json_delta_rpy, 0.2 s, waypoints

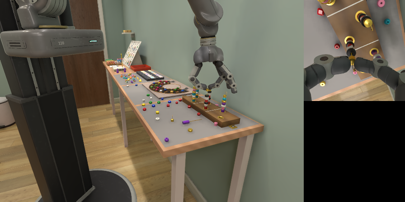R 533 348 916, 9 4 -100, 90 42 9, 4, tips 0 -18 158, 30 94 176, 0 10 160, -30 94 176. Base. Camera 693 -368 1138, -49 79 -36, 86 51 -3

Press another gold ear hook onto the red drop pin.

{"arm": {"position": {"x": 0.0, "y": 0.1, "z": -8.2}, "rotation": {"roll": -0.3, "pitch": 0.6, "yaw": 1.5}, "grip": 0.00, "thumb": {"thumb_x": 0.0, "thumb_y": 4.8, "thumb_z": -2.3}, "index": {"index_x": 0.0, "index_y": 0.1, "index_z": -0.1}, "middle": {"middle_x": 0.0, "middle_y": -8.0, "middle_z": -4.3}, "ring": {"ring_x": 0.0, "ring_y": 0.2, "ring_z": -0.1}}}
